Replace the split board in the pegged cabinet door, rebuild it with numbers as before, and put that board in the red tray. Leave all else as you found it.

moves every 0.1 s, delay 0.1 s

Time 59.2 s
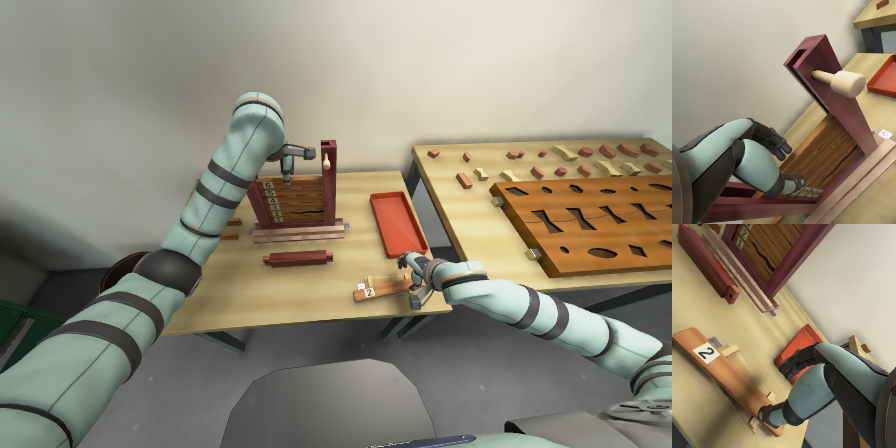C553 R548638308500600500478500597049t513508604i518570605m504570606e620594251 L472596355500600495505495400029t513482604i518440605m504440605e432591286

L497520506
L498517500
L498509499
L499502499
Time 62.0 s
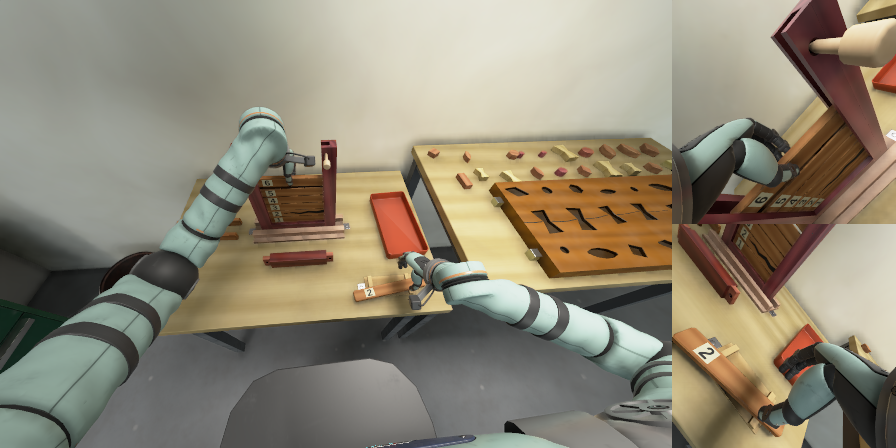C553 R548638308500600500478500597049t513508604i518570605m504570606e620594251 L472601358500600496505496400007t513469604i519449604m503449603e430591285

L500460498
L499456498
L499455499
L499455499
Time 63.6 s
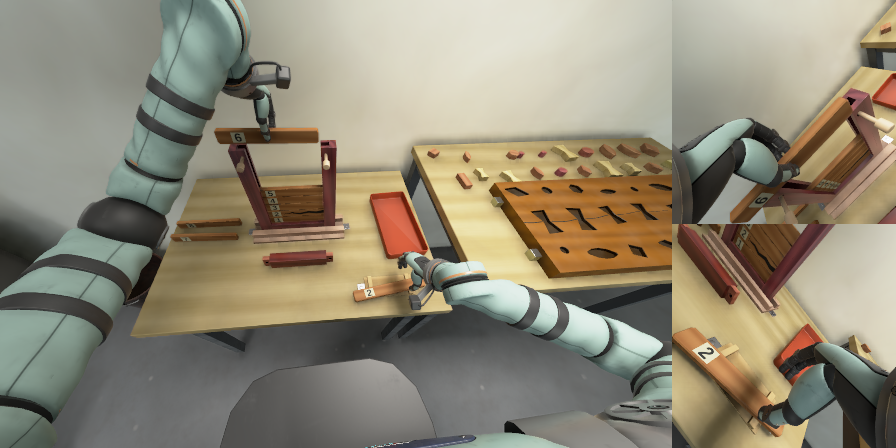C553 R548639308500600500478500597049t513508604i518570605m504570606e620594251 L464567351501600491504491400007t513469604i519449604m503449603e425568294

L463501461e437483475
L461506463
L460513468
L461523477499500499500
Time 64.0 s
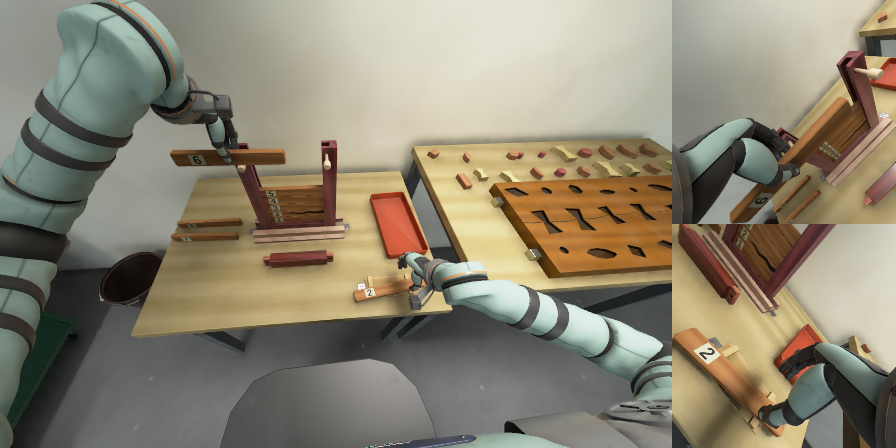C553 R548639308500600500478500597049t513508604i518570605m504570606e621594251 L448569335501600492504492400007t513469604i519449604m503449603e399564284

L463531486e481538469
L466538494500500500500e493547472
L470542499e501548473
L472543502500500500500
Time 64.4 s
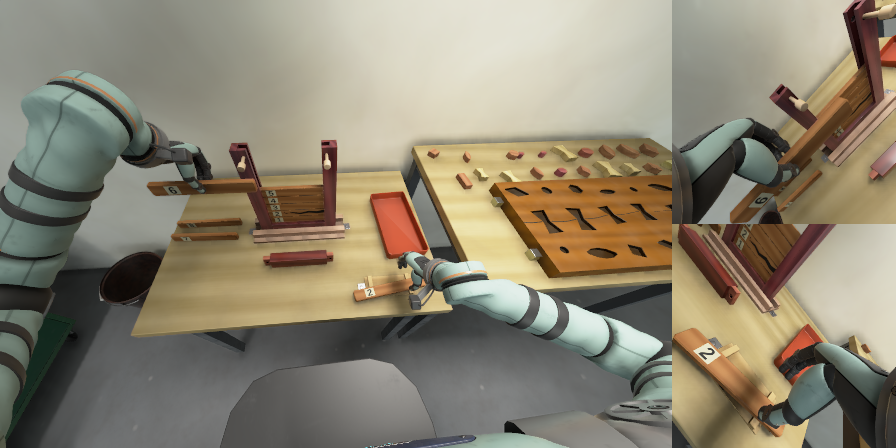C553 R549638308500600500478500597049t513508604i518570605m504570606e621594251 L433584330503600492504492400007t513469604i519449604m503449603e389579270

L472543502501500500500
L471544502
L471544502e509531474
L471544502501500500500
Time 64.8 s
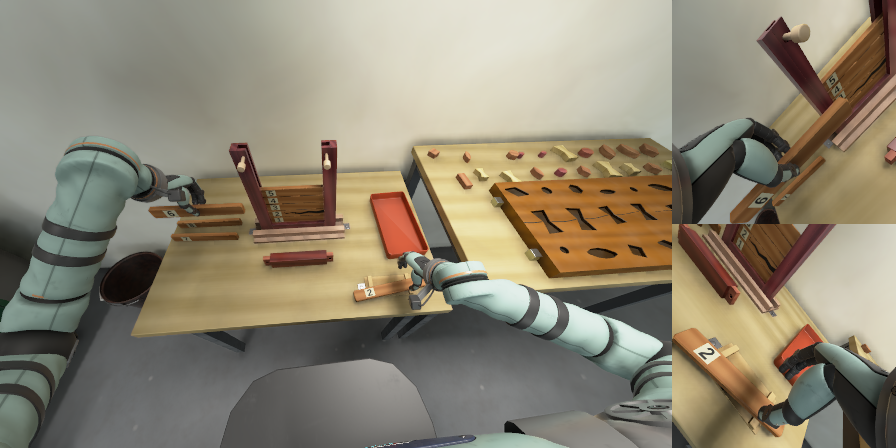C553 R548638308500600500478500597049t513508604i518570605m504570606e621594251 L420604332503600492504492400007t513469604i519449604m503449603e391596257

L471544503
L471544503
L472544503501500500500
L474544502
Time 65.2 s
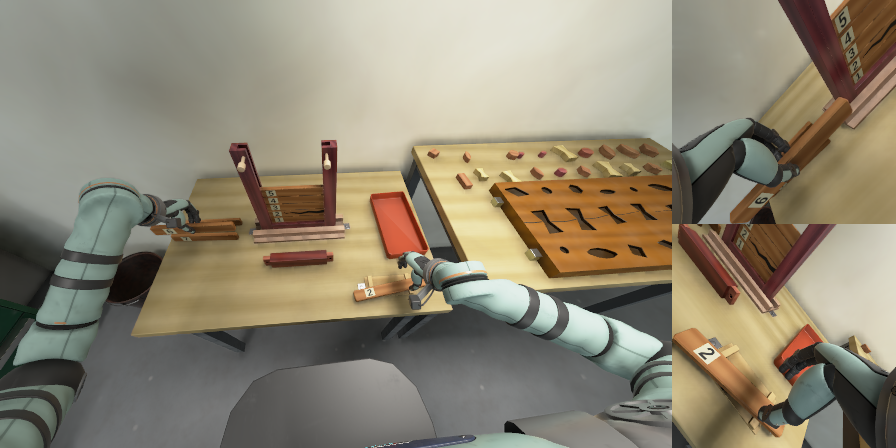C553 R549638308500600500478500597049t513508604i518570605m504570606e621594251 L407624333504600493503493400007t513469604i519449604m503449603e394605247

L476544502
L484543501502500501500
L492539500
L497529500e510508498
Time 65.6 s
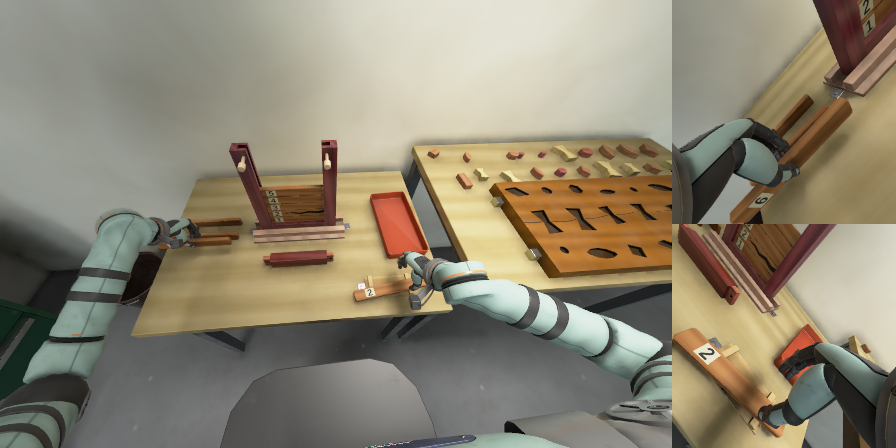C553 R549638308500600500478500597049t513508604i518570605m504570606e621594251 L399644334504600494503494400007t513469604i519449604m503449603e396609241

L500518500500500500500e509506500
L500513499
L501510499
L501505499
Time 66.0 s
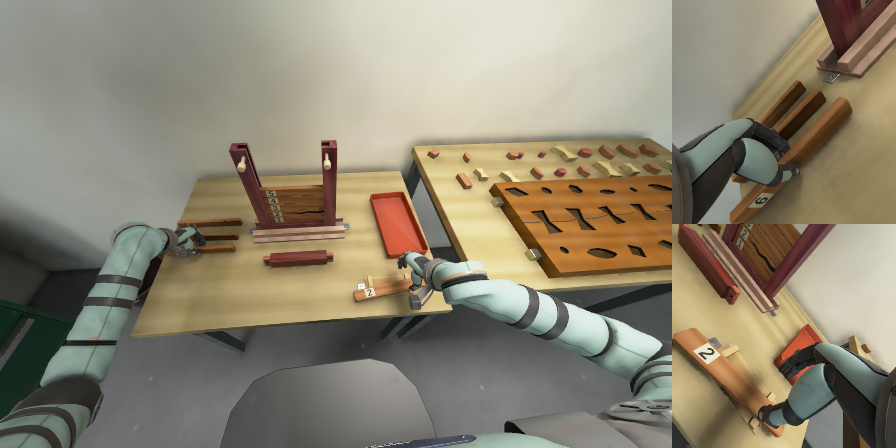C553 R548639308500600500478500597049t513508604i518570605m504570606e621594251 L398653334504600494503494400007t513469604i519449604m503449603e399612241

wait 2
Lt500494498i500502499m500503499
Lt500501500i500501500m500501500
Li500499500m500499500
L500498499t500502500i500498500m500498500
L500491499t500502500i500497500m500497500
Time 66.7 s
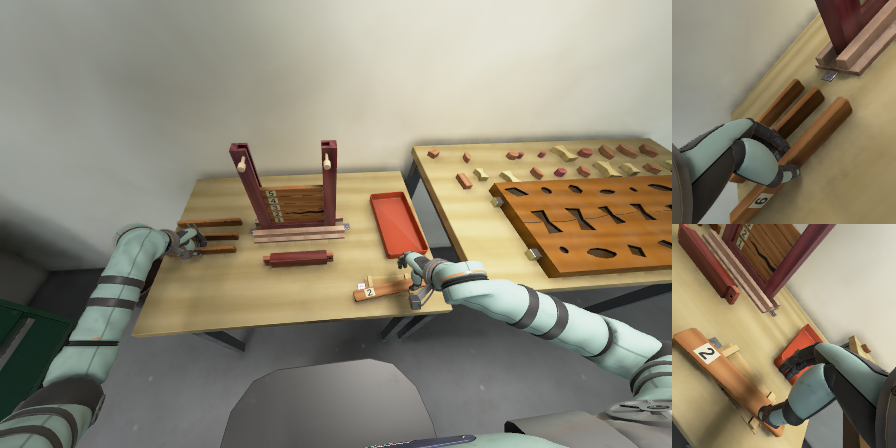C553 R548639308500600500478500597049t513508604i518570605m504570606e620594251 L398654335504600494503494400009t513470605i519448604m503449603e399612241

L501482499t500502500i500497500m500497500
L508474498t500510500i500492501m500492501
L517470497i499493501m500493502
L530471496i499495501
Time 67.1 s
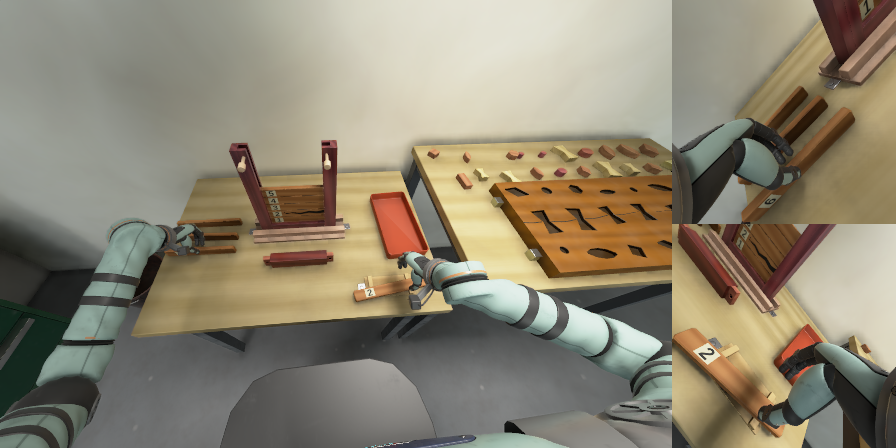C553 R549638308500600500478500597049t513508604i518570605m504570606e621594251 L400647334504600494503494400016t513473605i519444604m503445603e398611241

L542472495500500501500t500504500i499499501
L547472494
L547472494501500500500
L547473494e520506515
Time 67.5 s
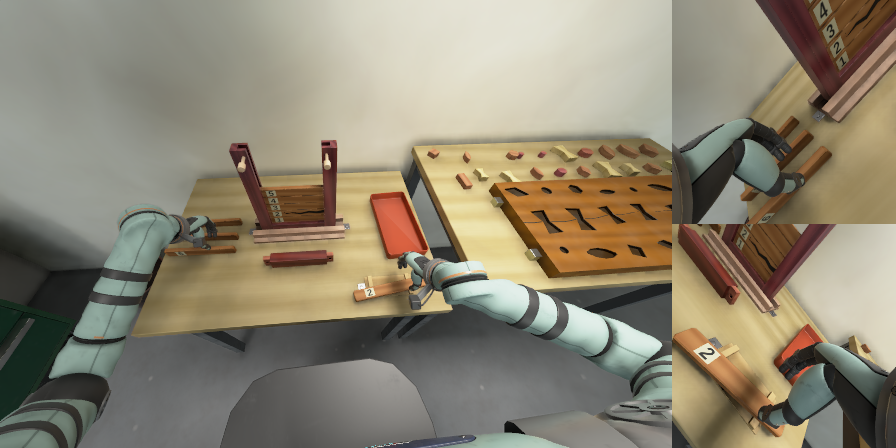C553 R548639308500600500478500597049t513508604i518570605m504570606e621594251 L416635332502600495504495400029t513481605i518439605m503440605e401613243

L547472495500500500500
L548472499
L547472503500500500500
L546472507
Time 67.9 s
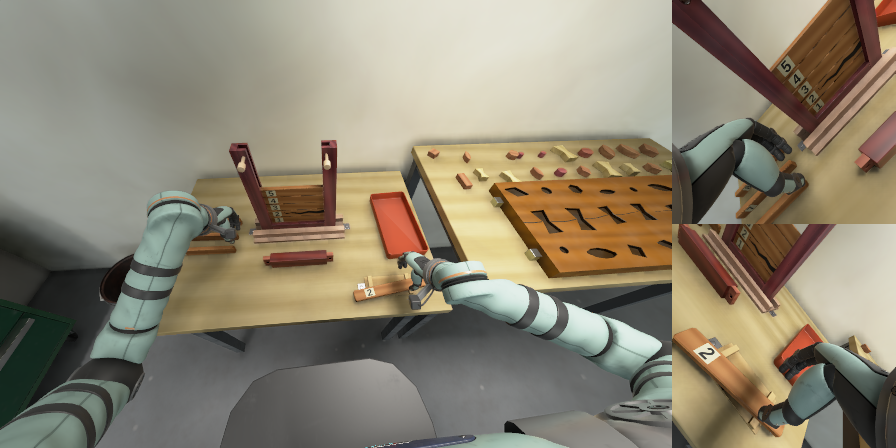C553 R548638308500600500478500597049t513508604i518570605m504570606e620594251 L437623331502600496504496400029t513481605i518440606m503440605e410615251

L545472511500500501500
L543472515
L542472519501500500500e528481535
L540474524e519473536
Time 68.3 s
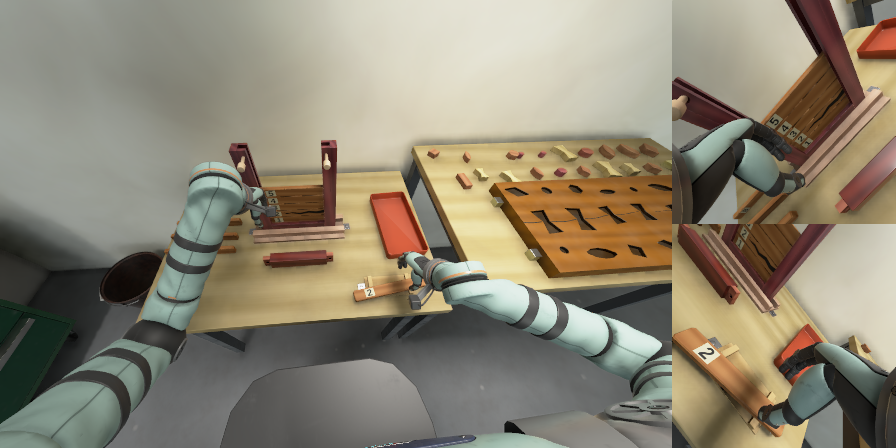C553 R548639308500600500478500597049t513508604i518570605m504570606e620594251 L458611336500600496504496400029t513481605i518440606m503440605e425611266

L534477529e513467535
L519486535501500500500e505468529
L504496539e500473522
L498508529e497486511
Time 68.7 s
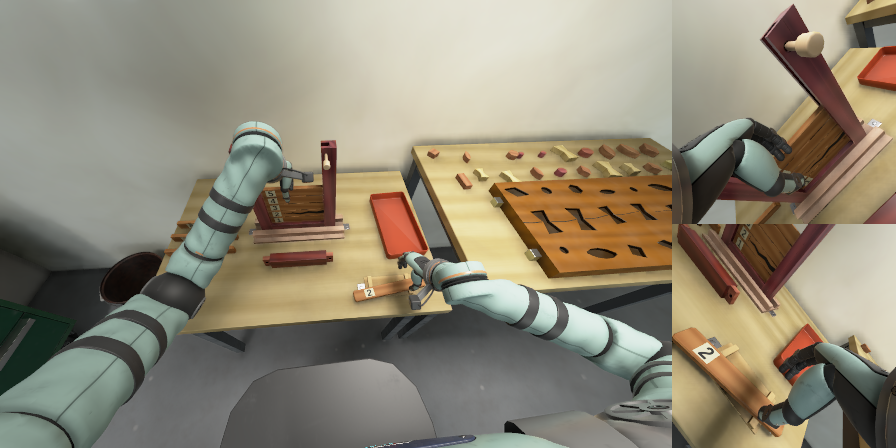C553 R548639308500600500478500597049t513508604i518570605m504570606e620594251 L472602349500600496504496400029t513481605i518440606m503440605e431598281

L497517515
L497520506
L497517501
L498509498
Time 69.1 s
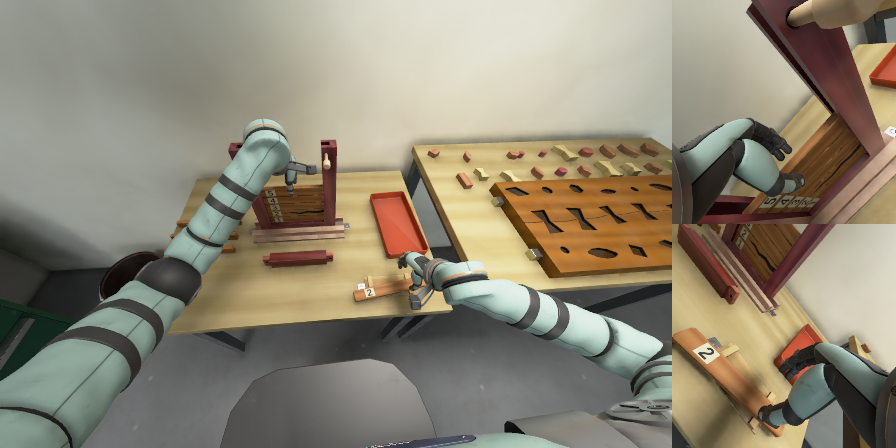C553 R548638308500600500478500597049t513508604i518570605m504570606e620594251 L472609358500600496504496400029t513481605i518440606m503440605e431594283

hold
hold
L499499499
Lt500493500i500505500m500503501
Lt500492500i501506499m500506499
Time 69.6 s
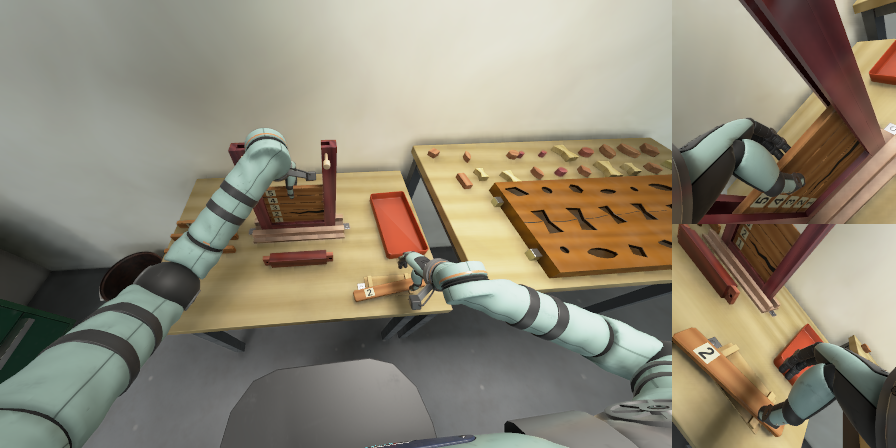C553 R548638308500600500478500597049t513508604i518570605m504570606e620594251 L472611358500600497504497400029t513481605i518440606m503440605e430596282

Lt500492500i501507499m500507498
Lt501491499i500507498m500507497
Lt501491499i500507498m500506498
Lt501491498i499507498m500506498
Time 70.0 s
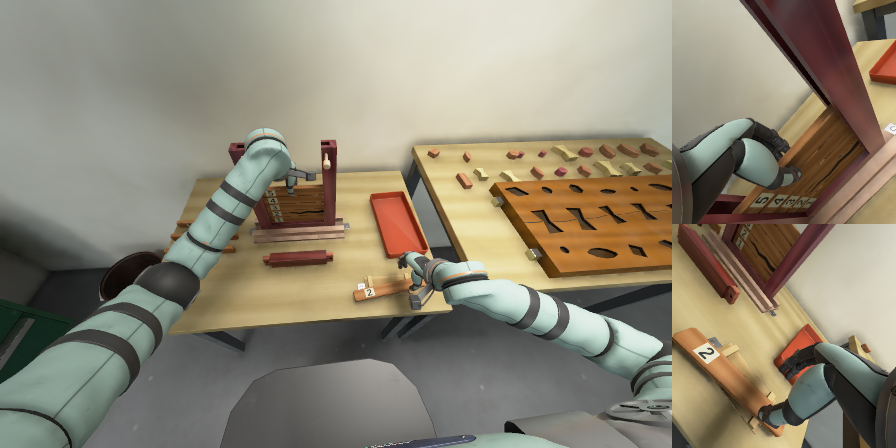C553 R548638308500600500478500597049t513508604i518570605m504570606e620594251 L472611358500600497504497400011t514472604i518448604m503447603e430596282

Lt501490498i500507498m501505499
Lt501489497m501506498
Lt500489497m501505498
Lt499488496i499507497
hold
Lt500488496
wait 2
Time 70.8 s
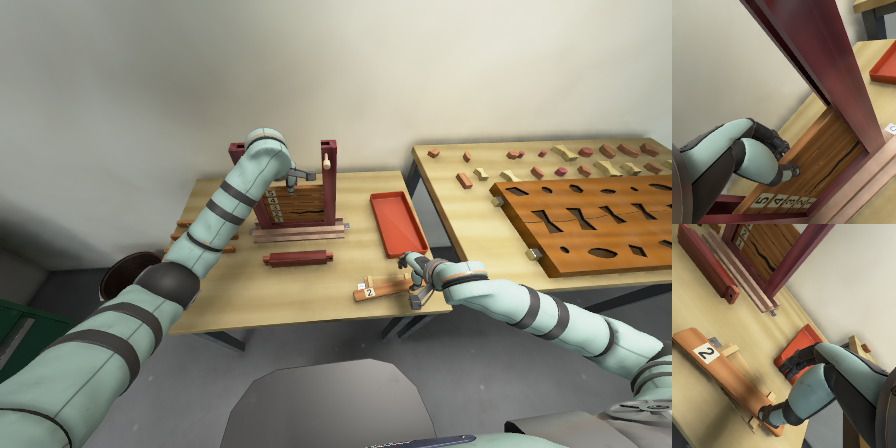C553 R548638308500600500478500597049t513508604i518570605m504570606e620594251 L472611358500600497504497400007t513469605i518449604m504450603e430596282

L499492499
L499484499
L500473498
L500463498
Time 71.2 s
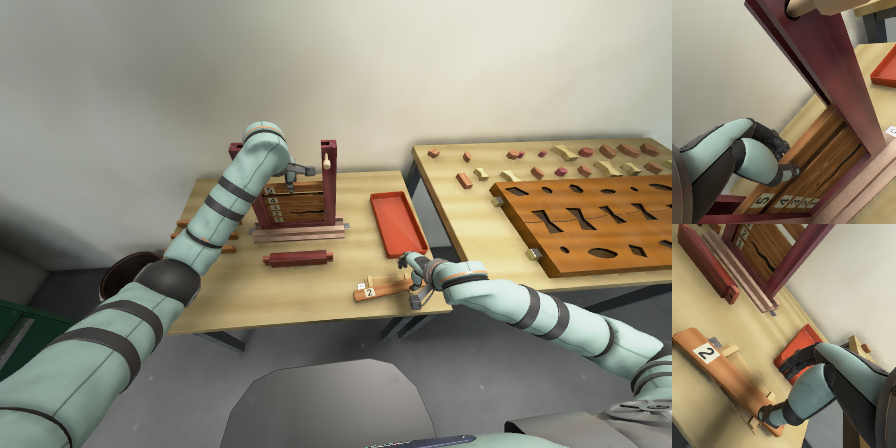C553 R548638308500600500478500597049t513508604i518570605m504570606e620594251 L472607358500600497504497400007t513469605i518449604m504450603e431595283

L499457499
L499456499
L499457498
L499457498e507475513
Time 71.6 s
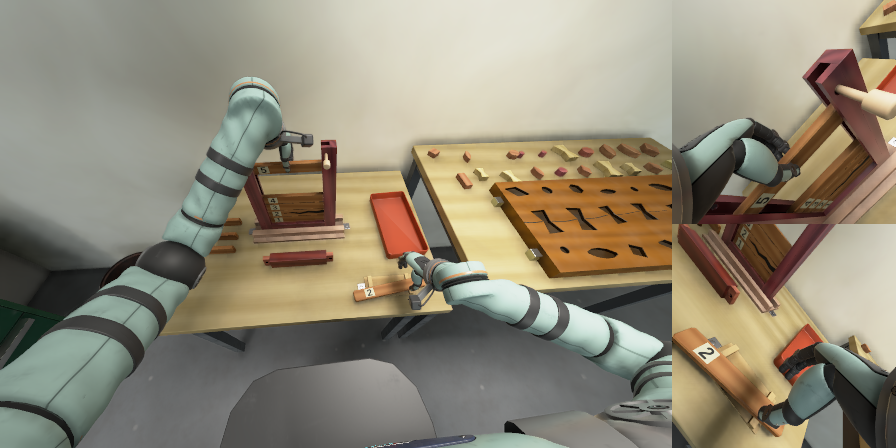C553 R548638308500600500478500597049t513508604i518570605m504570606e620594251 L472589358500600497504497400007t513469605i518449604m504450603e434588288

L499457499499500500500e501469514
L499458499498500500500e499465514
L499466499496500500500e502470511
L499476499495500499500
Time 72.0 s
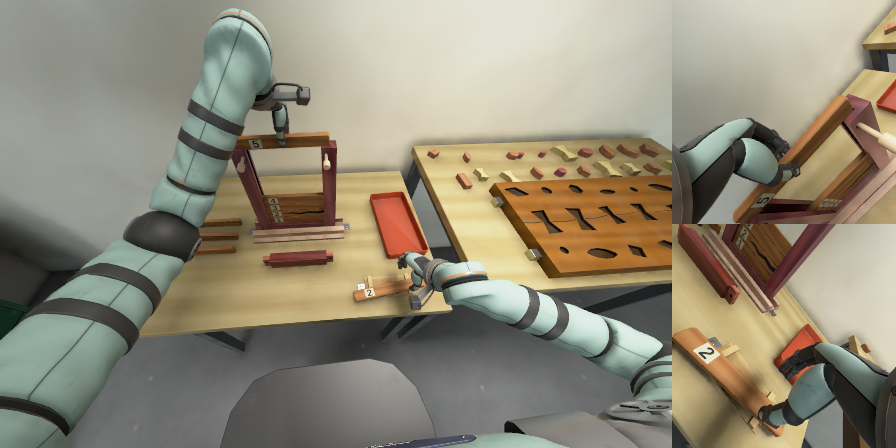C553 R548639308500600500478500597049t513508604i518570605m504570606e620594251 L472571358500600494504494400007t513469605i518449604m504450603e435575294

L499486499496500499500
hold
hold
hold
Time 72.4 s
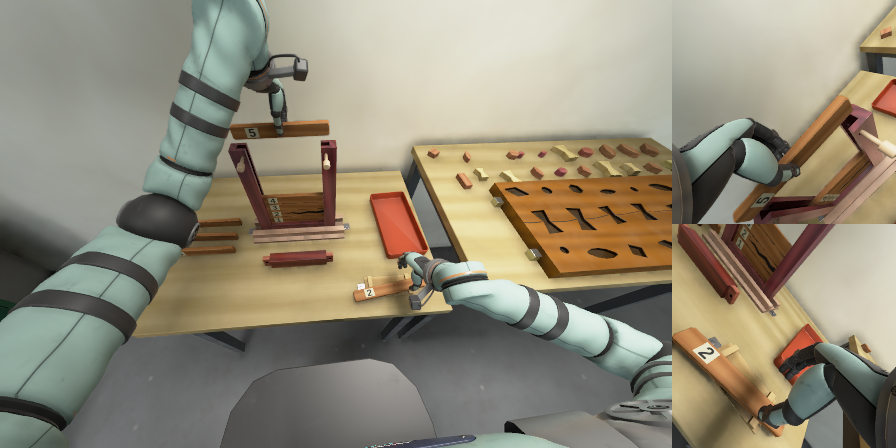C553 R548638308500600500478500597049t513508604i518570605m504570606e620594251 L472567358501599490504490401007t513469605i518449604m504450603e437568296

hold
hold
L493498493e490500499
L485497487e476499498
L474495480e459495495
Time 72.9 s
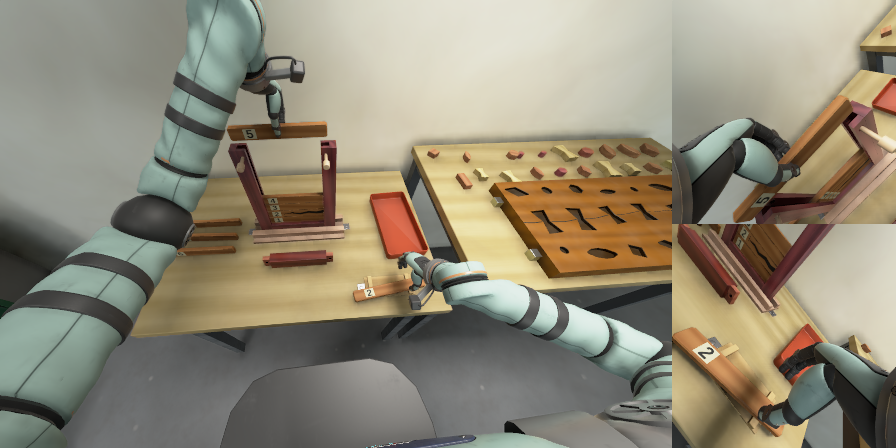C553 R548639308500600500478500597049t513508604i518570605m504570606e620594251 L470567357501599490504490401007t513469605i518450604m504450603e435569295

L465495473500500500500e443489490
L460496469e436484483
L458499468e438484476
L457507469
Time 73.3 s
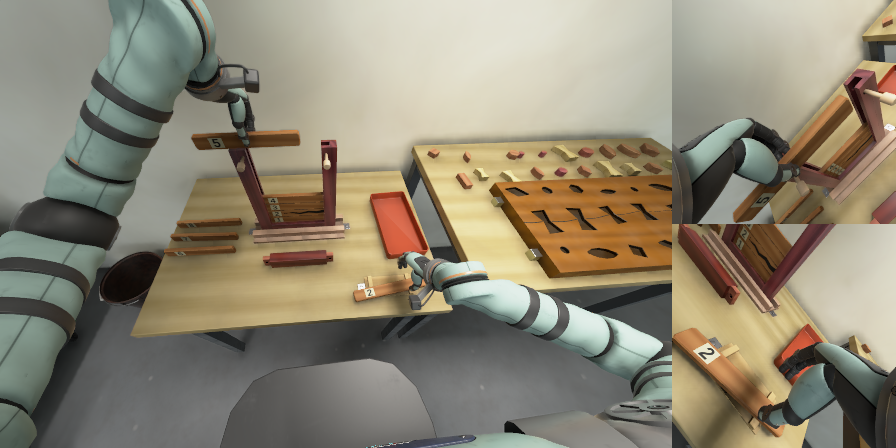C553 R548638308500600500478500597049t513508604i518570605m504570606e621594251 L455566345500600491504491401007t513469605i518450604m504450603e412565291

L459516472499499500500
L463526478
L467534483e481536471
L470539487500500501500e490543471
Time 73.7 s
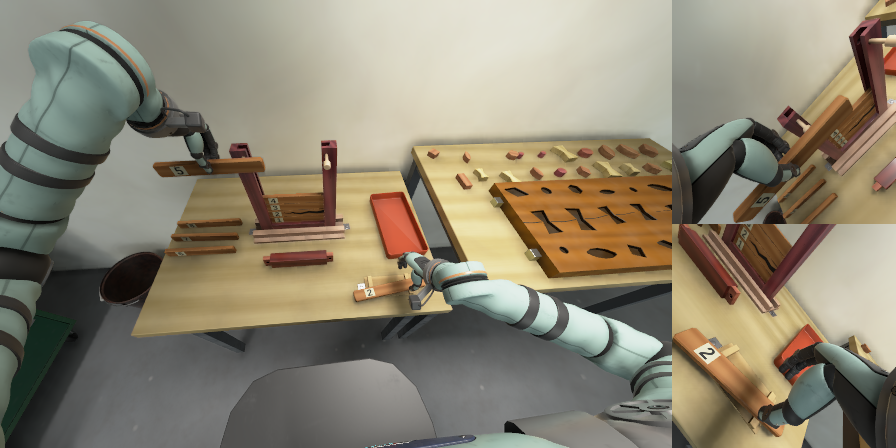C553 R548639308500600500478500597049t513508604i518570605m504570606e621594251 L438575335501600491505491401007t513469605i518450604m504450603e393569278

L472542489e495543470
L474543489e498541469
L474543489e501539468
L474543490e503535467
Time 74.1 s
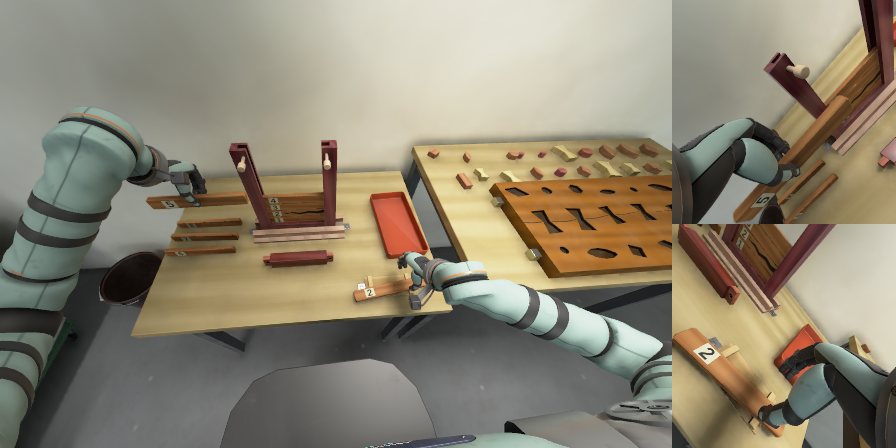C553 R549638308500600500478500597049t513508604i518570605m504570606e621594251 L425595330500600491505491401007t513469605i518450604m504450603e389588263

L474543490500500501500e503530466
L474543490e504526466
L474543490e504523467
L474543490
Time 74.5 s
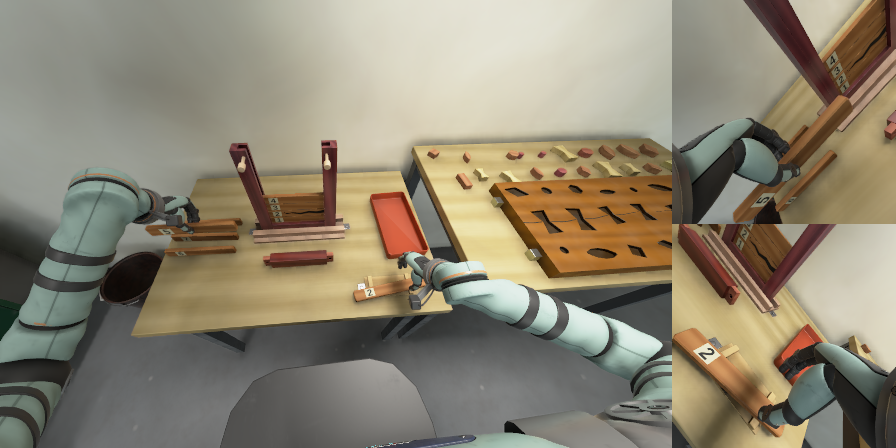C553 R549639308500600500478500597049t513508604i518570605m504570606e621594251 L414615326500600491505491401007t513469605i518450604m504450603e391602248

L474543490
L476543491501500501500
L479543492
L486541494
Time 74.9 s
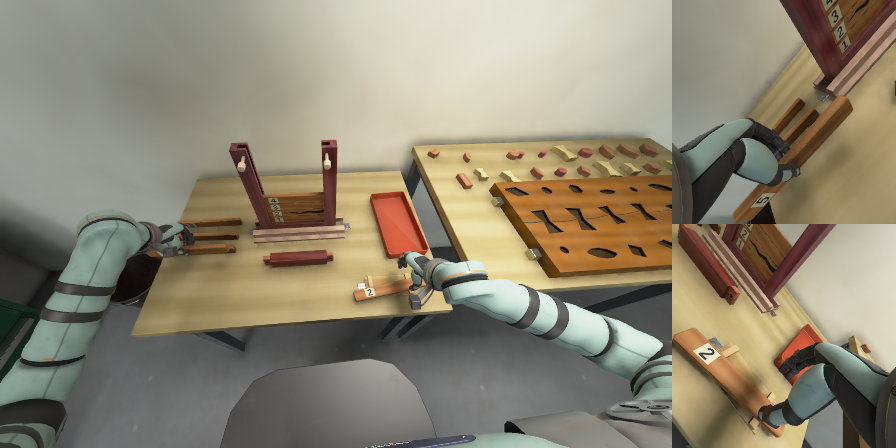C553 R549638308500600500478500597049t513508604i518570605m504570606e621594251 L403635322499600491505491401007t513469605i518450604m504450603e392609235

L494537496
L498527498
L500518499
L501512499
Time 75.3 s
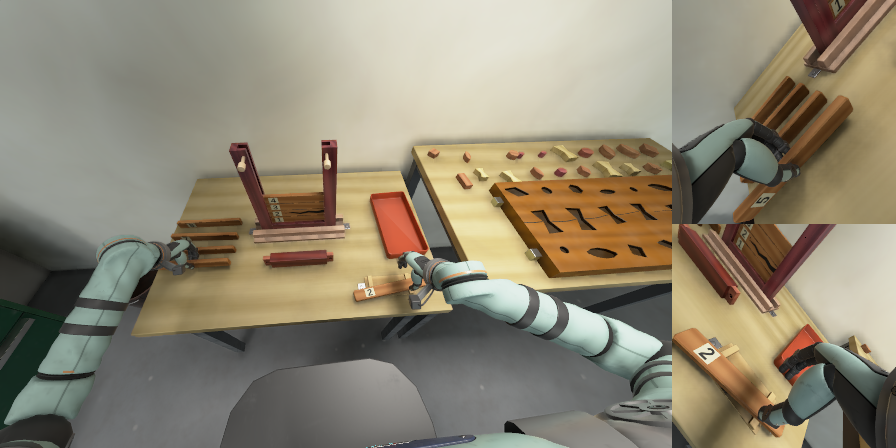C553 R549638308500600500478500597049t513508604i518570605m504570606e621594251 L400650321499600491505491401007t513469605i518450604m504450603e395612229

L501509499
L500504499
L500500499
hold
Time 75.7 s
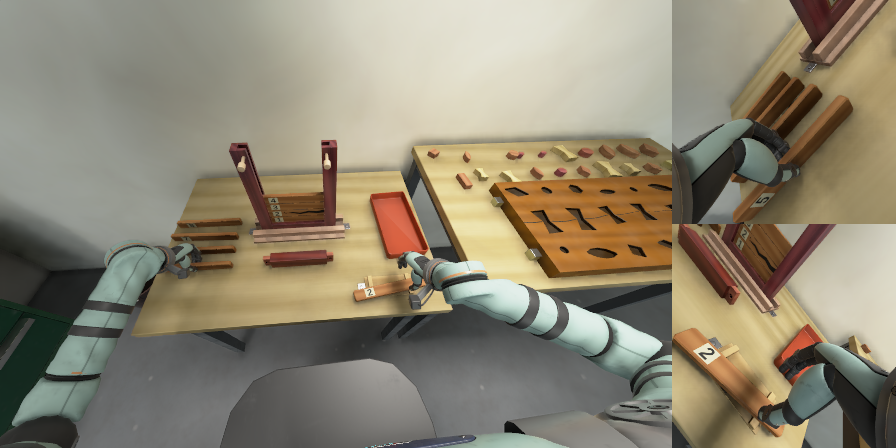C553 R548638308500600500478500597049t513508604i518570605m504570606e621594251 L400653321499600491505491400007t513469605i518450604m504450602e396613229

hold
Lt500494498i500503499m500502499
Lt501500500i500500501m500501500
Lt500501500i500499500m500499500
L500498499t500501500i500498500m500498500
L500491499t500502500i500498500m500497500
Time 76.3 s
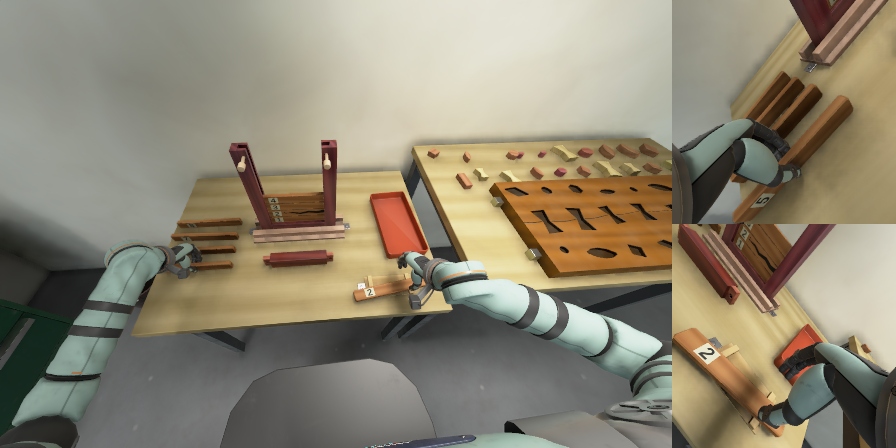C553 R548638308500600500478500597049t513508604i518570605m504570606e620594251 L400653321499600491505491400010t514471605i518449604m504449603e396613229

L501483500t500503500i500497500m500497500
L507476501t499511500i500491501m500491502e500499506
L516472502
L530473505i499494501m500494502
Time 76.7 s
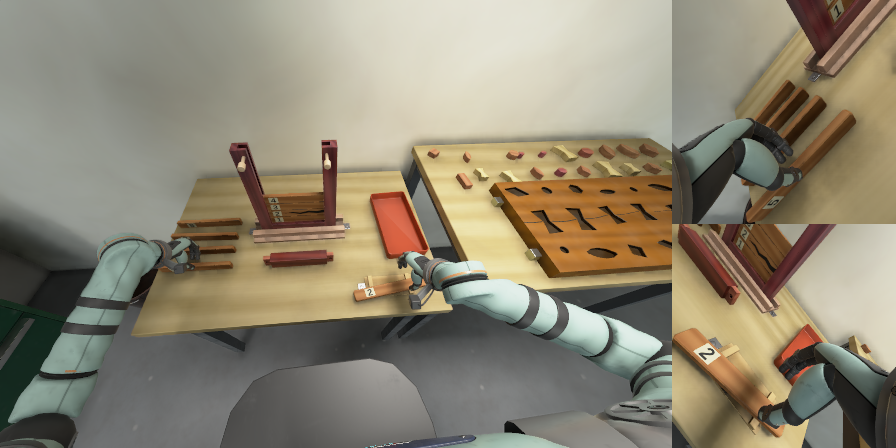C553 R549638308500600500478500597049t513508604i518570605m504570606e621594251 L402646322499600491505491400021t513477605i519443604m504443604e396613230

L542476507501500500500t500503499i499499500m500499501
L546476508i499500500
L547476507m500500501
L547476507501500499500
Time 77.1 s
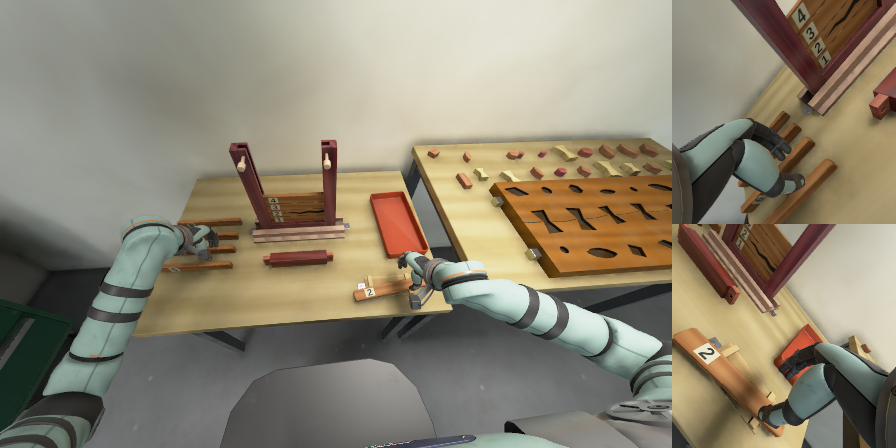C553 R548638308500600500478500597049t513508604i518570605m504570606e621594251 L420635325499600492505493400029t513482604i518439605m504440605e400614237

L547476508m500499500
L547476510501500499500
L546476512
L545477514501501500500
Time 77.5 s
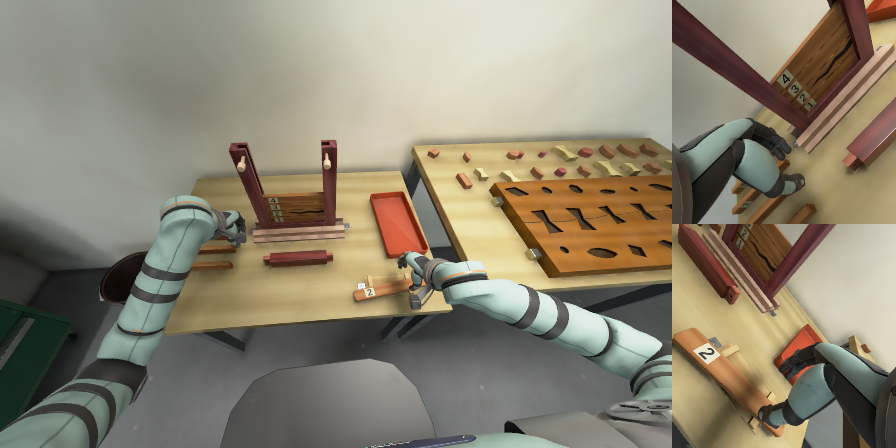C553 R548638308500600500478500597049t513508604i518570605m504570606e620594251 L441625329500600494505494400030t513482604i517439605m504439605e410615249

L544477516
L543476518501500499500
L542476520502500499500e528483532
L539478525e518476534
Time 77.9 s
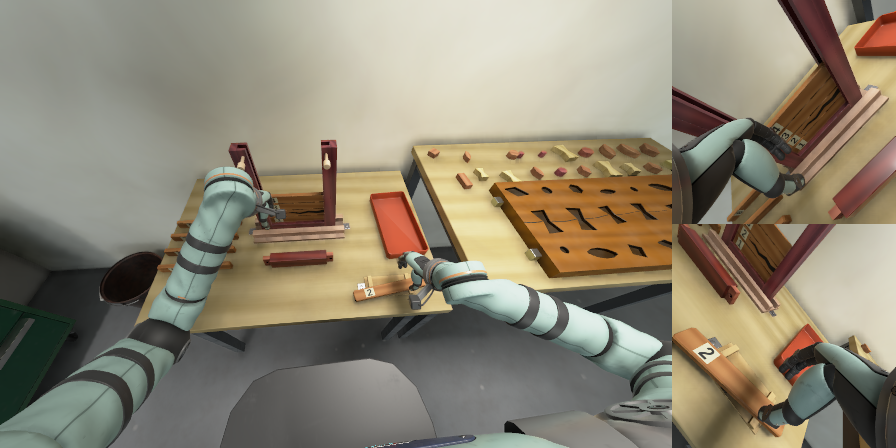C553 R548638308500600500478500597049t513508604i518570605m504570606e620594251 L461615337500600495505495400030t513482604i517439605m504439605e425612264

L532481530e511470535
L517490536501500499500e504471529
L504499538
L497509527
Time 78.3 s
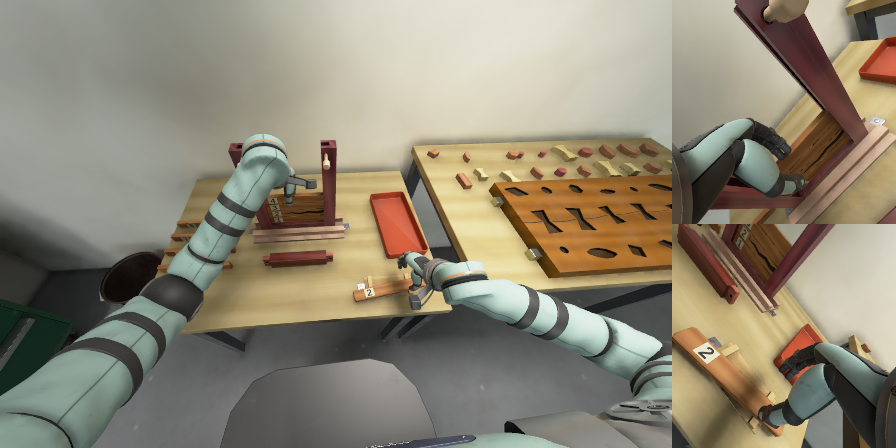C553 R548639308500600500478500597049t513508604i518570605m504570606e620594251 L472610352499600496505496400030t513482604i517439605m504439605e431600279

L496517514
L497519504
L498516500
L498509499
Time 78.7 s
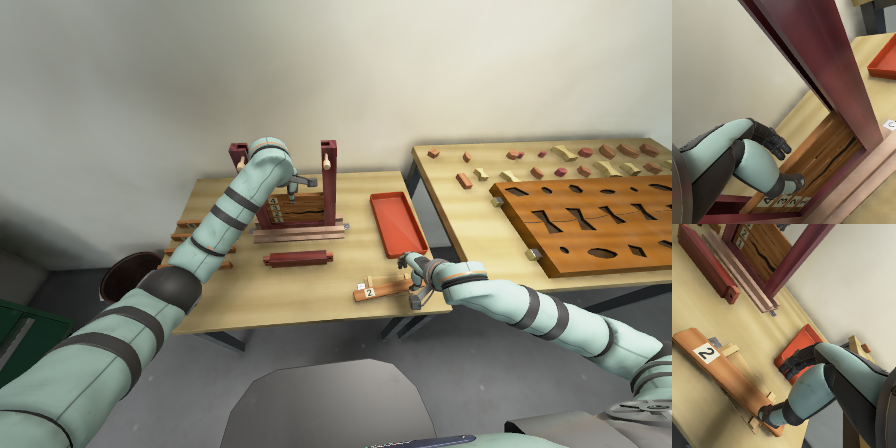C553 R548638308500600500478500597049t513508604i518570605m504570606e620594251 L472617358500600496505496400030t513482604i517439605m504439605e431597281

L499502499
hold
hold
Lt500495500i500503500m500504500
Li502504500m499505499
